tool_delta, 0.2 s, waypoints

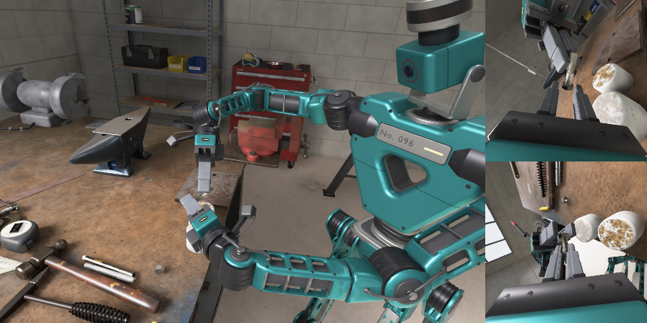R -69 383 579, 5 64 -76, -5 76 64, 10. L -97 409 543, -54 0 84, 31 93 20, 29. Camera 518, 3 46 89, 100 -6 0

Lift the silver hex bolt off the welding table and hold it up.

R500500500500500500490 L500500500500500500473
